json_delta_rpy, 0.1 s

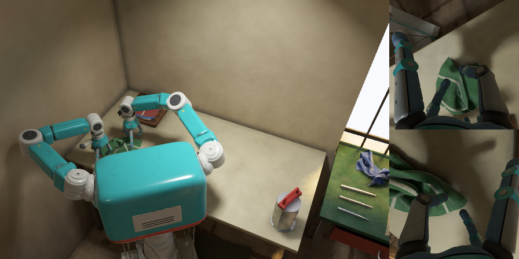R 520 17 52, 0 -1 -100, -22 -98 1, 34, tips 0 -24 123, 96 0 109, 0 23 123, -96 0 109. L 426 187 61, 0 0 -100, 39 92 0, 26, tips 0 20 123, 91 0 113, 0 -19 123, -94 0 110. Base. Camera -881 63 1460, 68 -19 -71, -27 -96 0

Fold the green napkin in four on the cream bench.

{"right": {"position": {"x": 0.0, "y": 0.0, "z": -3.3}}, "left": {"position": {"x": 0.0, "y": -0.3, "z": -4.1}, "grip": 0.21}}
